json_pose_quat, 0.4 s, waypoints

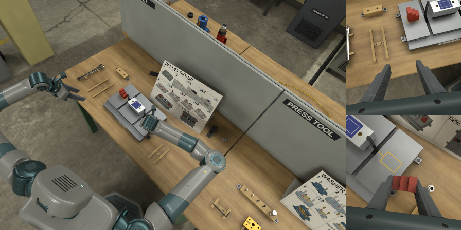R 608 -42 102, 39 9 -92, 21 -98 0, 48. L 554 417 181, 47 -22 -85, -42 -91 0, 60. Base. Camera 86 -272 1239, 49 13 -86, 42 -90 10
{"right": {"position": [0.608, -0.042, 0.102], "rotation": [0.023, -0.974, -0.102, -0.203], "gripper": 0.048}, "left": {"position": [0.554, 0.417, 0.181], "rotation": [0.059, 0.940, -0.207, 0.265], "gripper": 0.060}, "base": [0.000, 0.000, 0.000]}

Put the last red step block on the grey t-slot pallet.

{"right": {"position": [0.654, 0.011, 0.090], "rotation": [-0.031, -0.967, 0.143, -0.207], "gripper": 0.038}, "left": {"position": [0.553, 0.416, 0.182], "rotation": [0.059, 0.940, -0.207, 0.266]}}
